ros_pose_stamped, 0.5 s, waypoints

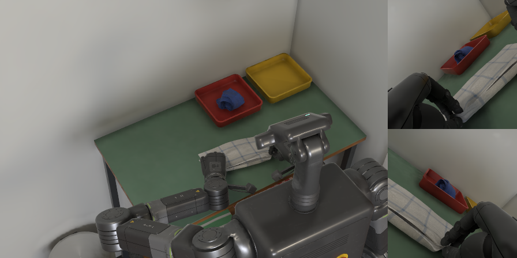R 419 -203 22, 47 -2 -88, 88 -5 47, 0, tips 15 37 124, 24 48 125, 6 48 125, -10 43 56, -22 42 51. L 441 -9 22, 43 -20 -88, -80 38 -47, 0, tips 15 -38 123, 23 -51 125, 6 -50 124, -10 -43 56, -22 -42 51. Base. Camera -581 574 1588, 58 -29 -76, -45 -89 -1
right_pose: {position: {x: 0.4186, y: -0.2034, z: 0.0221}, orientation: {x: 0.705, y: 0.667, z: 0.166, w: 0.175}}
right_gripper: {position: 0.0000}
right_thumb: {thumb_x: 0.0148, thumb_y: 0.0375, thumb_z: 0.1245}
right_index: {index_x: 0.0237, index_y: 0.0480, index_z: 0.1250}
right_middle: {middle_x: 0.0058, middle_y: 0.0485, middle_z: 0.1248}
right_ring: {ring_x: -0.0101, ring_y: 0.0428, ring_z: 0.0558}
right_little: {little_x: -0.0219, little_y: 0.0417, little_z: 0.0507}
left_pose: {position: {x: 0.4411, y: -0.0094, z: 0.0223}, orientation: {x: -0.518, y: 0.820, z: -0.204, w: 0.133}}
left_gripper: {position: 0.0000}
left_thumb: {thumb_x: 0.0153, thumb_y: -0.0384, thumb_z: 0.1235}
left_index: {index_x: 0.0232, index_y: -0.0510, index_z: 0.1254}
left_middle: {middle_x: 0.0056, middle_y: -0.0499, middle_z: 0.1240}
left_ring: {ring_x: -0.0097, ring_y: -0.0426, ring_z: 0.0560}
left_little: {little_x: -0.0218, little_y: -0.0420, little_z: 0.0508}
base: {forward: 0.0000, left: 0.0000, turn_left: 0.000}

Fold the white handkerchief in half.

right_pose: {position: {x: 0.4187, y: -0.2037, z: 0.0222}, orientation: {x: 0.706, y: 0.668, z: 0.163, w: 0.171}}
right_thumb: {thumb_x: 0.0206, thumb_y: 0.0776, thumb_z: 0.1017}
right_index: {index_x: 0.0172, index_y: 0.0293, index_z: 0.1151}
right_middle: {middle_x: 0.0039, middle_y: 0.0311, middle_z: 0.1130}
right_ring: {ring_x: -0.0102, ring_y: 0.0430, ring_z: 0.0556}
right_little: {little_x: -0.0215, little_y: 0.0417, little_z: 0.0506}
left_pose: {position: {x: 0.4420, y: -0.0107, z: 0.0229}, orientation: {x: -0.518, y: 0.821, z: -0.202, w: 0.130}}
left_thumb: {thumb_x: 0.0173, thumb_y: -0.0548, thumb_z: 0.1170}
left_index: {index_x: 0.0209, index_y: -0.0417, index_z: 0.1217}
left_middle: {middle_x: 0.0054, middle_y: -0.0435, middle_z: 0.1205}
left_ring: {ring_x: -0.0106, ring_y: -0.0422, ring_z: 0.0558}
left_little: {little_x: -0.0214, little_y: -0.0420, little_z: 0.0508}
base: {forward: 0.0001, left: 0.0006, turn_left: 0.001}
